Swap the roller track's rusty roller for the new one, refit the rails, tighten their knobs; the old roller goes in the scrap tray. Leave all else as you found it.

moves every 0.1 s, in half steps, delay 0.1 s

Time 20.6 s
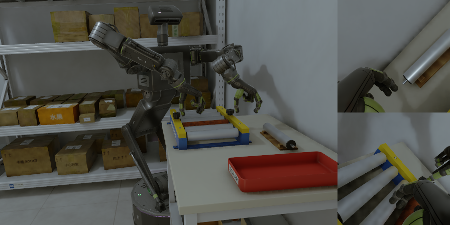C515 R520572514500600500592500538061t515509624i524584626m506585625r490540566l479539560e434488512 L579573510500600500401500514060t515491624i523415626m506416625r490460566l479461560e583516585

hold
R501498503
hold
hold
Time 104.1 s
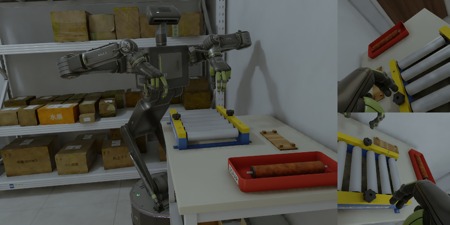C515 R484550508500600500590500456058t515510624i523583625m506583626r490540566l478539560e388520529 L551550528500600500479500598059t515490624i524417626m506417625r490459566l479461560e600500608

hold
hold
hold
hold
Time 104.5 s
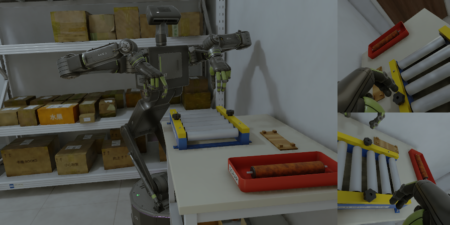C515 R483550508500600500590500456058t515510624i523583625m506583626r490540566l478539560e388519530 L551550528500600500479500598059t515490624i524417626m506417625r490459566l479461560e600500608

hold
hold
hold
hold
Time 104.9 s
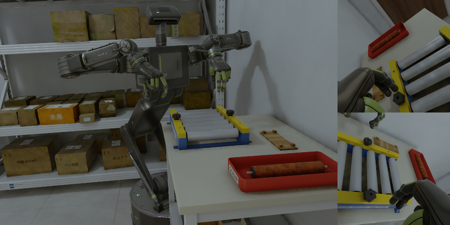C515 R483550508500600500590500456058t515510624i523583625m506583626r490540566l478539560e388519530 L551550528500600500479500598059t515490624i524417626m506417625r490459566l479461560e600500608

hold
hold
hold
hold
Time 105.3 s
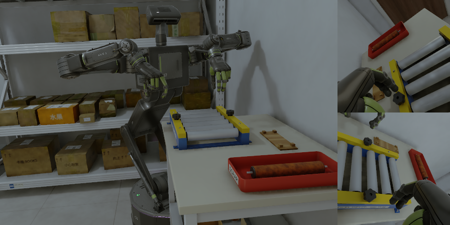C515 R483550508500600500590500456058t515510624i523583625m506583626r490540566l478539560e388519530 L551550528500600500479500598059t515490624i524417626m506417625r490459566l479461560e600500608

done
